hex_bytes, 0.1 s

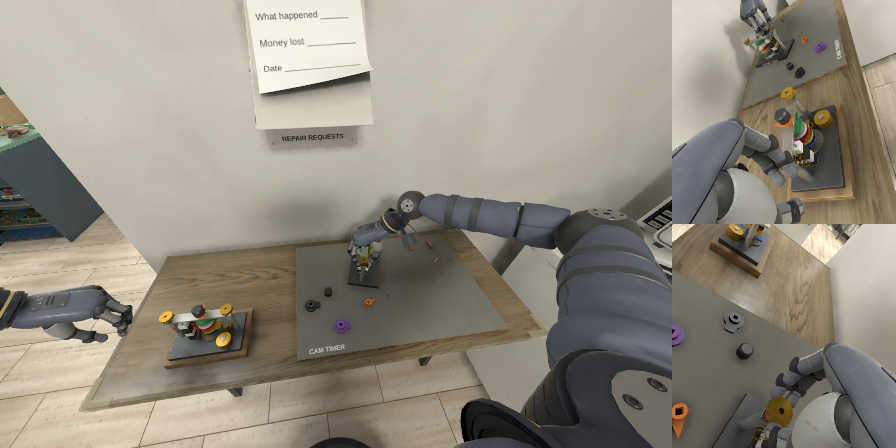R 87 522 448, 1 100 -1, -100 1 8, 20, tips 14 30 124, 24 64 125, 6 65 125, -10 41 57, -22 41 52. L -459 465 206, 6 100 3, -85 7 -53, 18, tips 15 -30 124, 24 -63 126, 6 -63 125, -10 -40 66, -21 -39 60. Base. Camera 1509, 0 65 76, 100 0 0

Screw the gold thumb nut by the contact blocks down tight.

80080080080380B993F258008008008008008008008008007F480B7F3800800800800800800800800800CF2800800800800800800800800800800800800800800800800800800
